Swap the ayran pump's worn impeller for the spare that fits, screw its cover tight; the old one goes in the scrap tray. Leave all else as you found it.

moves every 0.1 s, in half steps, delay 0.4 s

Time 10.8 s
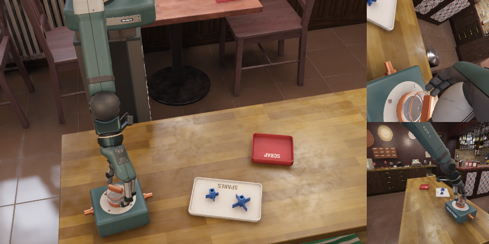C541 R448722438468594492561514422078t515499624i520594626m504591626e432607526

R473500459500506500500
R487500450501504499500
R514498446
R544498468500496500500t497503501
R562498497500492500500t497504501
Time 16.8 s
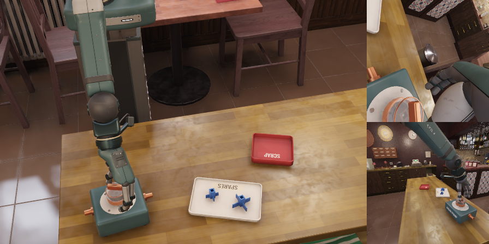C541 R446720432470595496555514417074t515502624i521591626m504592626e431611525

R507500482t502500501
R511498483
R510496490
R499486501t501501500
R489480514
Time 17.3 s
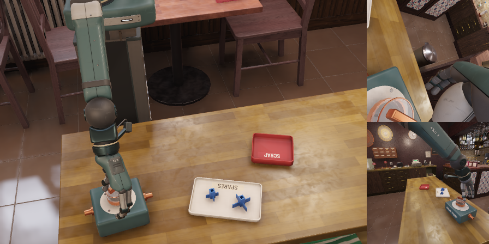C541 R446719426470595497554514417075t514501624i521591626m504592626e431616523

R489478528
R494482540
R498490549
R498502549
R497516534
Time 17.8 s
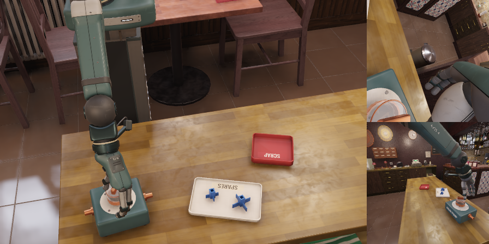C541 R446716429470595496554514417074t515502624i521591626m504592626e430612525

R499520518
hold
R500504503
R500500500
hold
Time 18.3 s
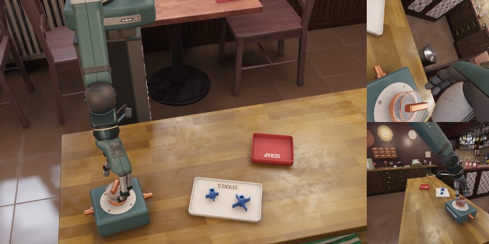C541 R445718439471595496555514417074t515502624i521591626m504592626e430604528

hold
R500512500501502499500t500504500i500498500m500497500
R499524499503506497500t500505500i500496500m500495500
R499528499503506497500t500505500
R500524500t500505500i500496500m500495500
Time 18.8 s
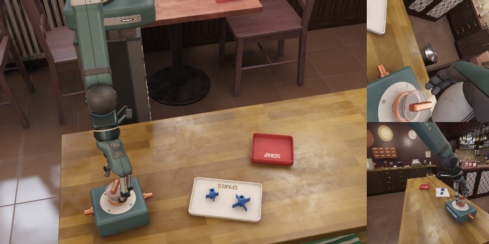C541 R445718439471595496555514417074t515502624i521591626m504592626e430604528

Rt500505500i500496500m500495500
R500504500i500496500m500495500
Rt500504500i500496500m500495500
Rt500504500i500496500m500494500
Rt500504500i500495500m500494500
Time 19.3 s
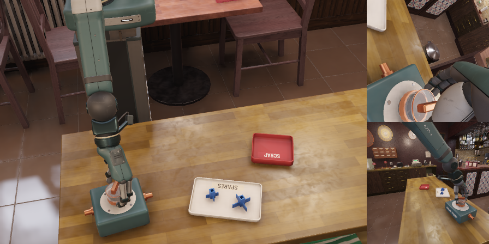C541 R445723439472596499552514416061t515509624i521586626m504585626e431608526

Rt500504500i500495500m500494500
Rt500499500i500495500m500494500
Rt500503500i500498500m500498499
Rt500510499i500496499m500498499
Rt501517498i500493499m500497498
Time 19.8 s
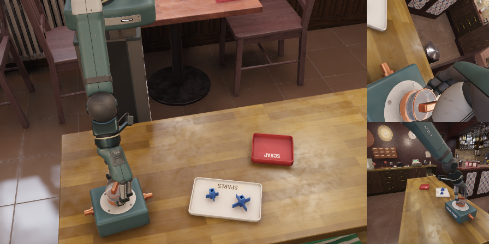C541 R445723439472596499552514416050t515513624i521579626m504577626e431609526

Rt501517498i500491499m501495499
Rt501517497i500489498m501493498
Rt501516498
R501496501m500492498
R501490501
R500492500
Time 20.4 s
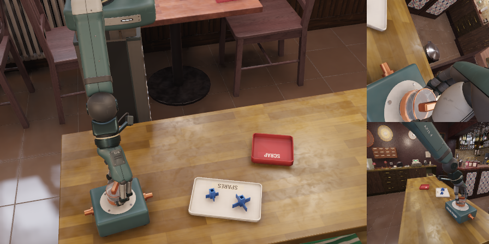C541 R445723439472596499552514416047t515515624i521578625m504576625e430609526

hold
hold
R500486500
R500474500
R500470500
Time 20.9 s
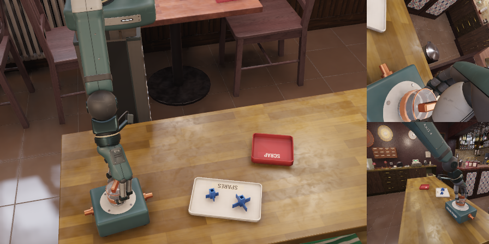C541 R445722439472596499552514416047t515515624i521578625m504576625e430608526

R500472500
R500484500
R500494500
hold
hold
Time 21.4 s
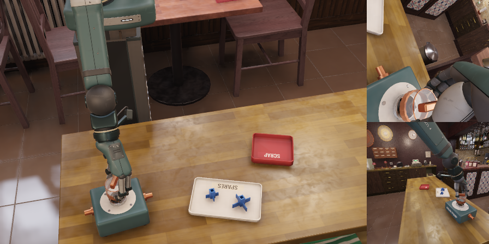C541 R445717439472596499552514416047t515514624i521578625m504576625e430604528

R496498521
R491498548
R487496572
R484496589
R483498599
R480498602
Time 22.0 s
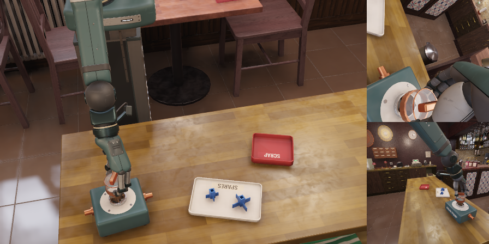C541 R444716443472596499552514416047t515514624i521578625m504576625e430600530

R480496602
R481500600
R483518590
R486538576
R491558548
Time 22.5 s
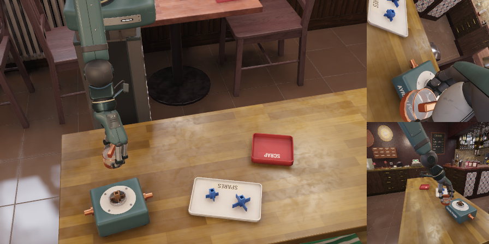C541 R439715472472596498552513416047t515514624i521578625m504576625e428585539

R496572521
R499578507
R499574501
R500558500
R500542500
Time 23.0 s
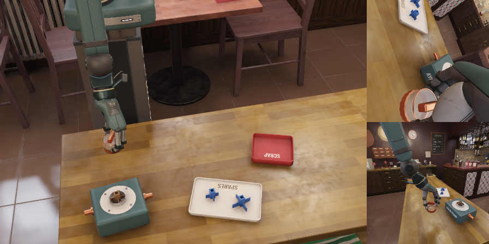C541 R437729487472596499552514416047t515514624i521578625m504576625e429588537

R500528500
R500520500
R500512500
R501504501
Rt501517497i499491499m500494499
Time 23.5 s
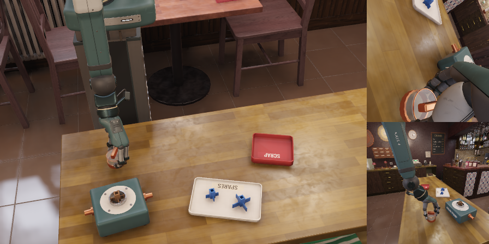C541 R437741487472596499552514416047t515514624i521578625m504576625e430600530

hold
Rt501513498i499493499m500496499
Rt500504500i500497500m500498500
R500500500t500499500i501501500m500501500
Rt500497500i501503500m500503500
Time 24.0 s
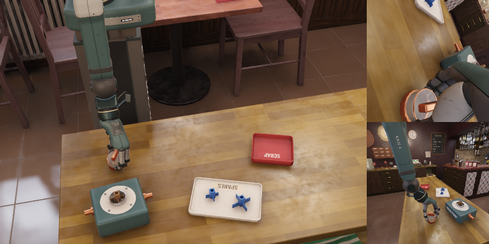C541 R437743487472596498552514416047t515514624i521578625m504576625e430601529

R500496500t500496500i500505500m500505500
R499474501t500484500i500518500m501519500
R500450500t500475498i500525499m501528500
R500432497t500480499
R500424492m500513499
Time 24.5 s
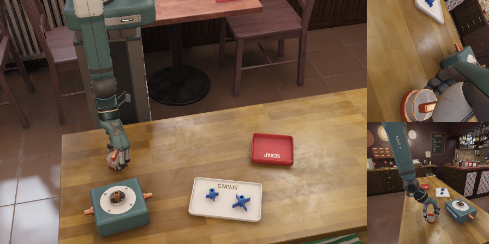C541 R437742487472596499552514416053t515511624i521581625m504578625e430601529

R501420479
R506422469
R506436469
R504456476
R500476486
